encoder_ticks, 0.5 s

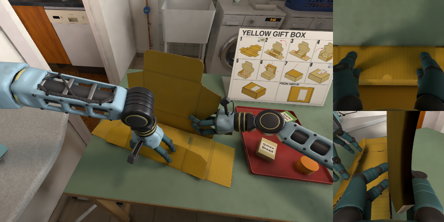R joints 41 63 -57 114 117 -31 39, 475 -81 74, 31 87 -37, 93 -37 -8, 0, tips 19 -5 129, 19 7 130, -19 7 131, -19 -5 130. L joints 108 32 -111 122 89 -69 -21, 382 60 42, 14 -5 -99, 34 94 0, 112, tips 19 66 132, 19 -66 131, -19 -67 130, -19 67 130. Torso joints 592. Base. Head 2 47. Camera 125 3 493, 68 3 -73, 4 -100 0
2511,2767,1402,3344,3382,1695,2491,0,19,-5,129,19,7,130,-19,7,131,-19,-5,130,3274,2415,785,3441,3058,1259,1809,112,19,66,132,19,-66,131,-19,-67,130,-19,67,130,592,0,0,2048,2073,2583

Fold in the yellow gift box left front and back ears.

2515,2759,1394,3334,3376,1686,2502,0,19,16,117,19,-25,108,-19,-26,107,-19,25,108,3263,2403,780,3418,3062,1259,1797,112,19,66,132,19,-67,132,-19,-65,132,-19,64,132,591,0,0,2048,2073,2583
